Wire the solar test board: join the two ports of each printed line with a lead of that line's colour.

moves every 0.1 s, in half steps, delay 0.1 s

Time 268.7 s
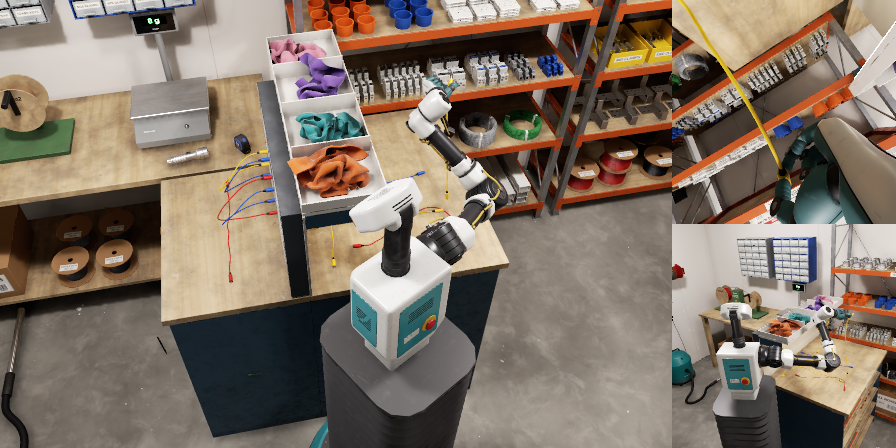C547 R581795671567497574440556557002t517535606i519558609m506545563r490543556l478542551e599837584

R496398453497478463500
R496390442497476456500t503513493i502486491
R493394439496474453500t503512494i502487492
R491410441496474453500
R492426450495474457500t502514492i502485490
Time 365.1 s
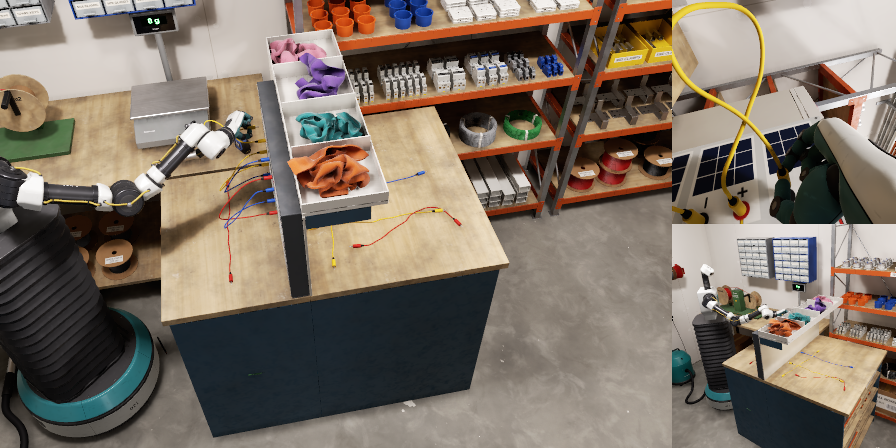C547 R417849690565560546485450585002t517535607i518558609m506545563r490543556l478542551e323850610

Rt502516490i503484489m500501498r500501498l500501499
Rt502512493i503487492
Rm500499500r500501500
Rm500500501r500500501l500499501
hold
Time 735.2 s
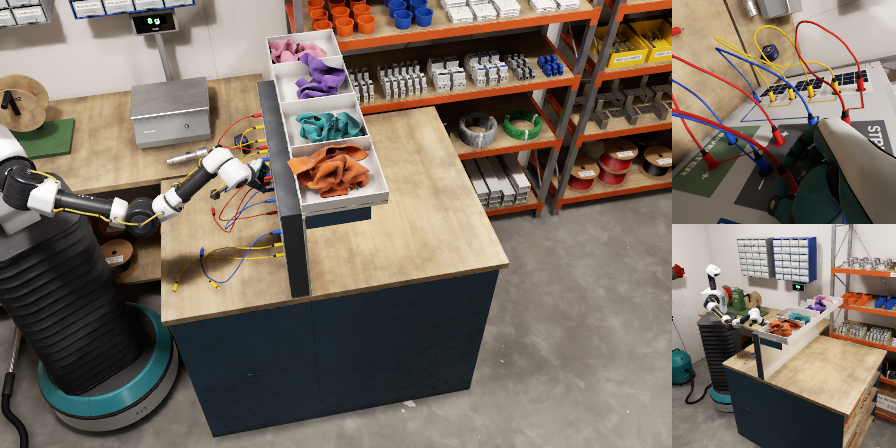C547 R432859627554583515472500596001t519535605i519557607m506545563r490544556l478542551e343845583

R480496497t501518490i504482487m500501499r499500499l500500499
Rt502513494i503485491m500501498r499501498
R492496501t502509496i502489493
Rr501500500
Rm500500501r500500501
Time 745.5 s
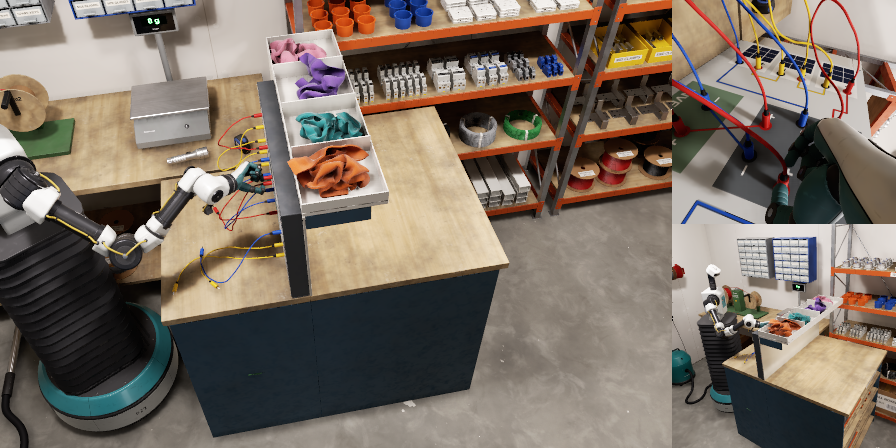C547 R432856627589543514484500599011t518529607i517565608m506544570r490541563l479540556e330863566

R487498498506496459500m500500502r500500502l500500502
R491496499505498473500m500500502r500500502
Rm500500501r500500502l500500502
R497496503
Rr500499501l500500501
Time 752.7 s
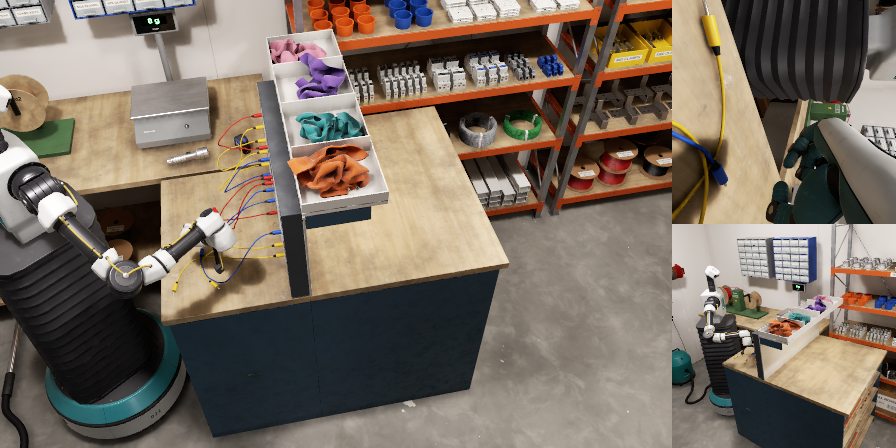C547 R369901611488567573401493489007t518531606i518563608m507543574r490540566l479539560e336854534

hold
hold
hold
hold
hold
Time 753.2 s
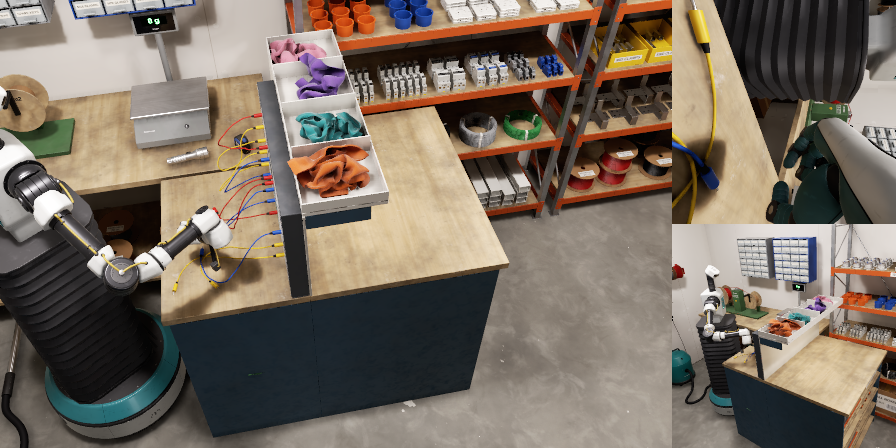C547 R366900612489568573401494489007t518531606i518563608m507543574r490540566l479539560e336854534

hold
hold
hold
R504520501498504501500
R513544500498508501500
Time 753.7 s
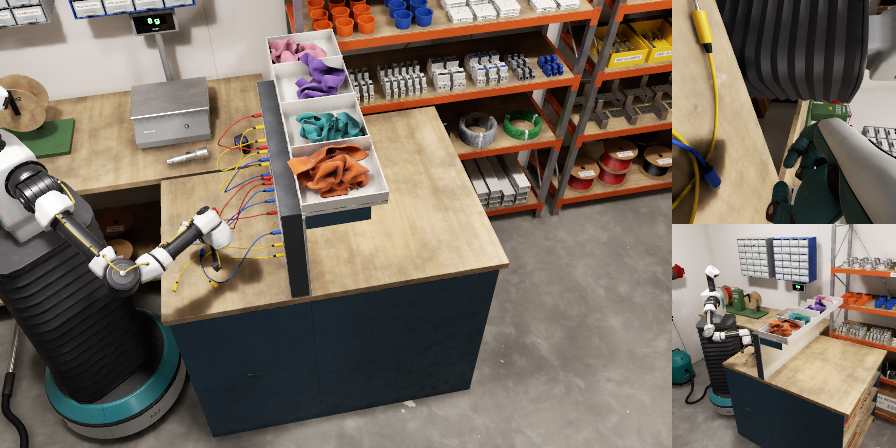C547 R367900612489567573401494490007t518531606i518563608m507543574r490540566l479539560e336854534

R513554502498508501500
R511550500498508501500
R504532501
hold
hold
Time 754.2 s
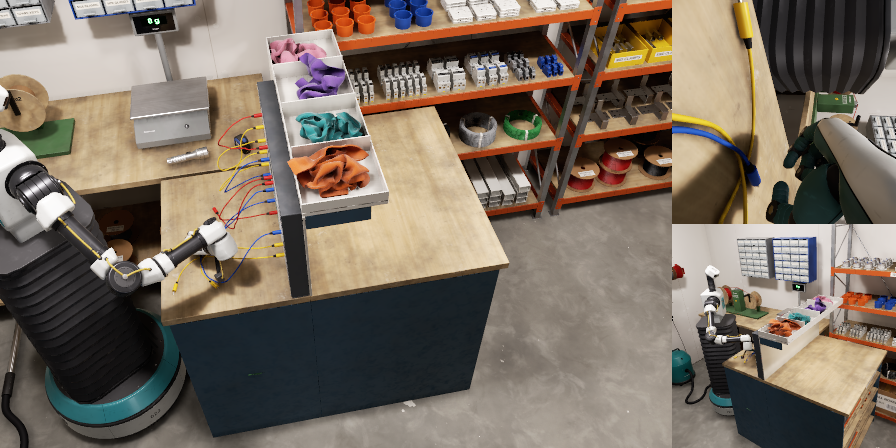C547 R370912611492568573400493496007t518531606i518563608m507543574r490540566l479539560e333862539

hold
hold
R497502510
R494508517
R489514523500502500500
R489518523
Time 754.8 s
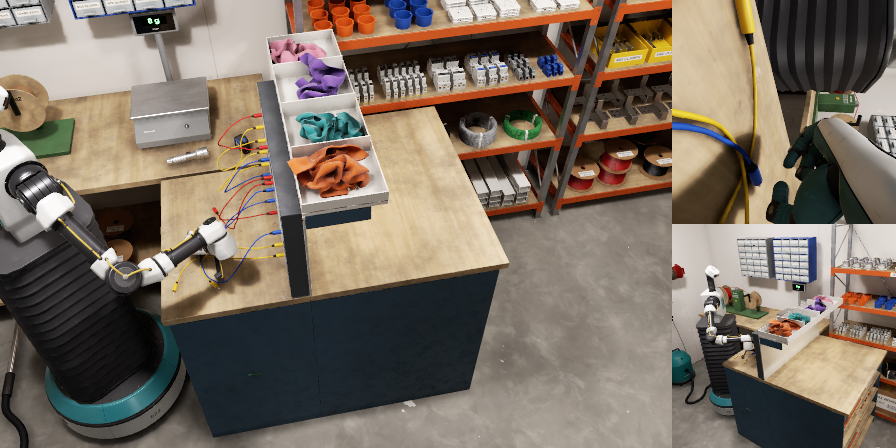C547 R369913613492568573400493496007t518531606i518563608m507543574r490540566l479539560e333864541

R490524519498502501500
R494528513498502501500
R496524506
R497516503t500499501
hold
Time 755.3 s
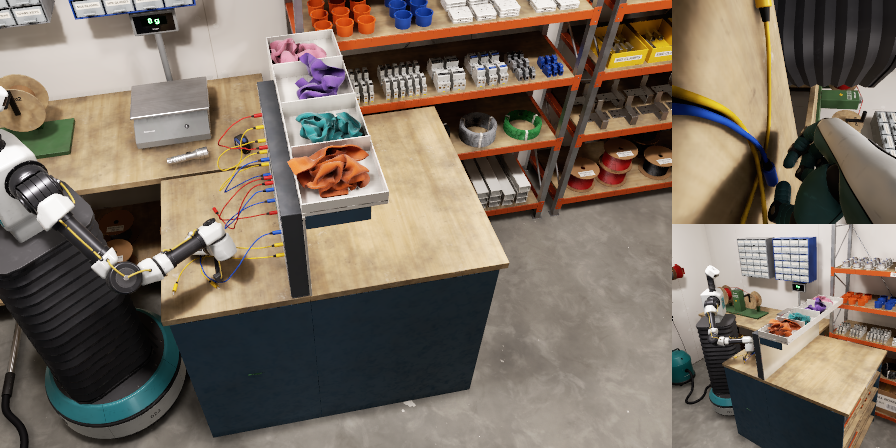C547 R368919617493568573400493497006t516532604i518563608m507543574r490540566l479539560e331869545

R496508499t504497504
R491506499t506496504
R482506498t507496505
R480506497t508496504
R478506497t508497504
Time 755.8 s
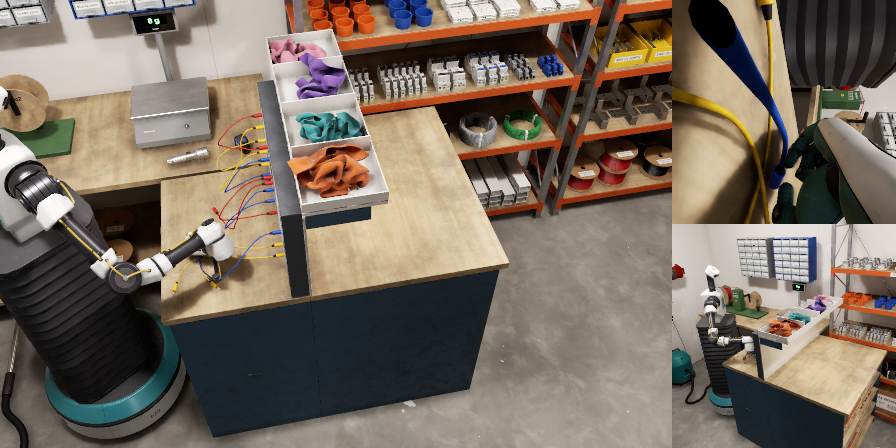C547 R366920617493569572400493497007t514531605i518563608m507543574r490540566l479539560e330869544

R476508498t509497503
R478506499t510497503
R489498500
R501486497t510497502
R510478488
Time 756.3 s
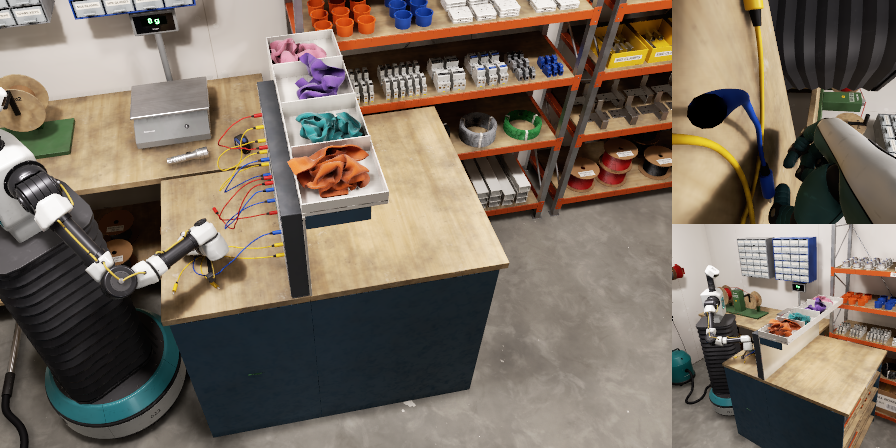C547 R362919617494569572400494497008t515530607i518563608m507543574r490540566l479539560e328868540

R514474480t506499500
R513470478t500501500
R512470481t495502499
R507478489t493502498
R501490496
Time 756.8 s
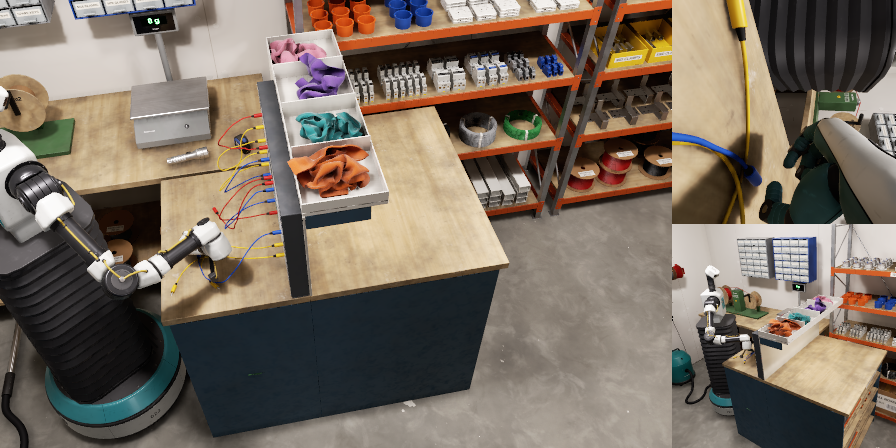C547 R366913612493569572400493497009t523529608i518563608m507543574r490540566l479539560e331862536

hold
hold
hold
R499508504499494498500
R498522507499486498500
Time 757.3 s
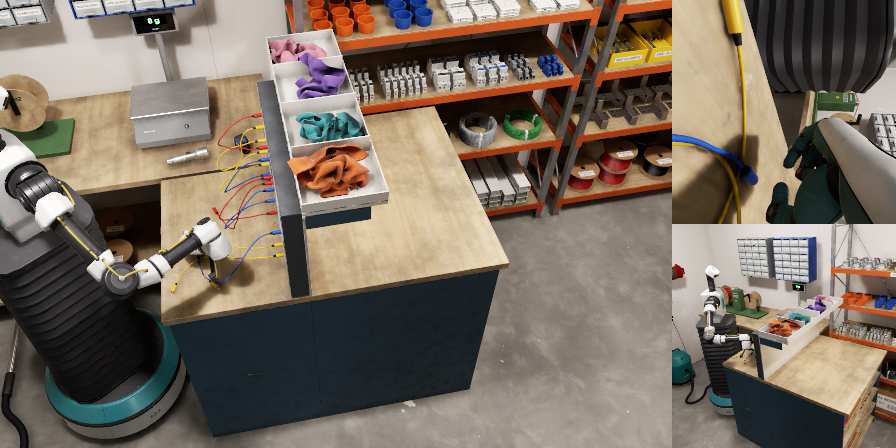C547 R366912612493569572400493497008t518530606i518563608m507543574r490540566l479539560e332861535

R499532509500480500500
R501534508500478500500
R500526506500484500500
R499516503
R497506499
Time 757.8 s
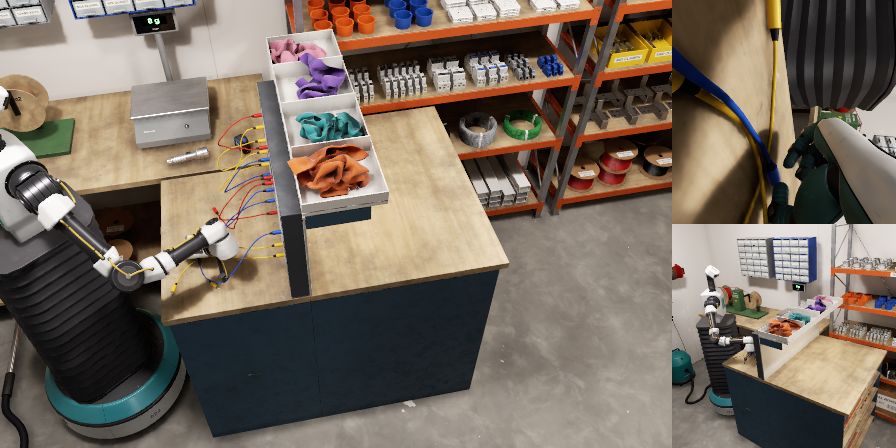C547 R366920613482568571402493482008t518530606i518563608m507543574r490540566l479539560e331870548

R496502499
R489498498
R480496499
R478496497
R476496498
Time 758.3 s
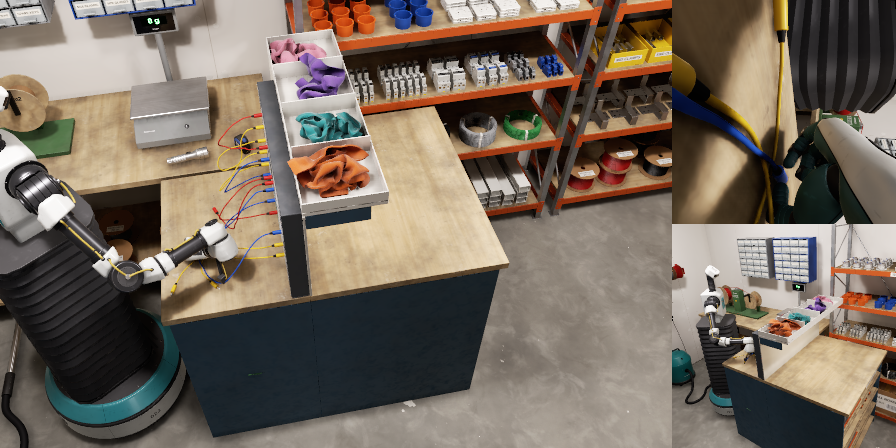C547 R364921613482569570402493482008t518530606i518563608m507543574r490540566l479539560e330870547

R475496496
R478496497
R489486500
R500474500
R511470496
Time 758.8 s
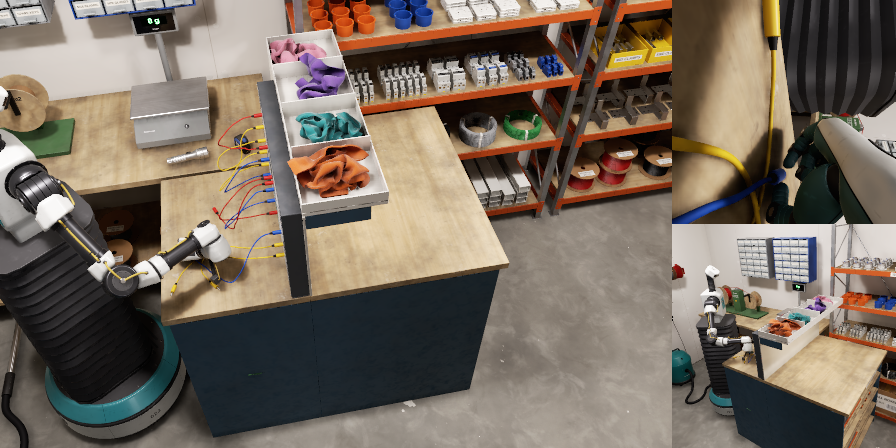C547 R359920612482569570402493482008t518530606i518563608m507543574r490540566l479539560e328869542

R516470490
R517470488
R515470488
R509480495
hold
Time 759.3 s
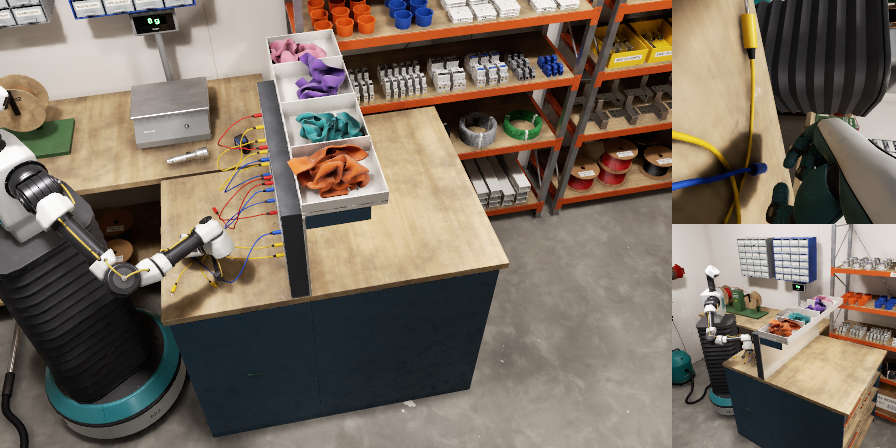C547 R363913609482569570402493482008t518530606i518563608m507543574r490540566l479539560e332864539

hold
R498498501
R498498501500498500500
R498504501500492500500
R496510501500484500500
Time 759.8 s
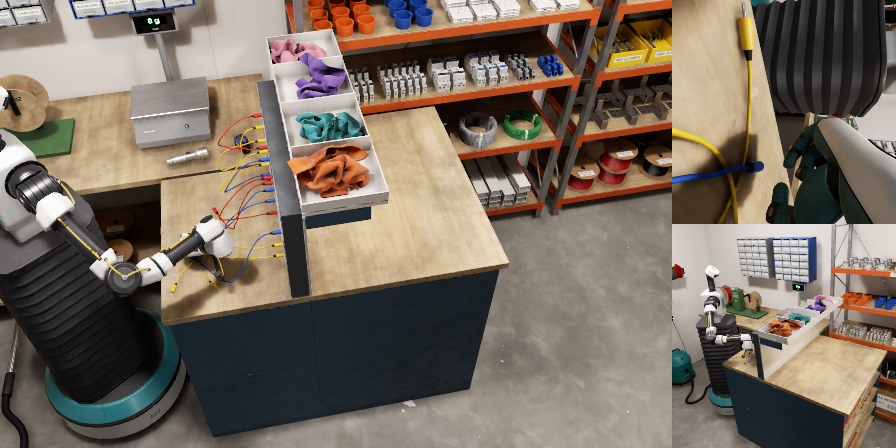C547 R364912609481569570402493481008t518530606i518563608m507543574r490540566l479539560e332863539

R497508503
hold
hold
hold
R497496499
hold
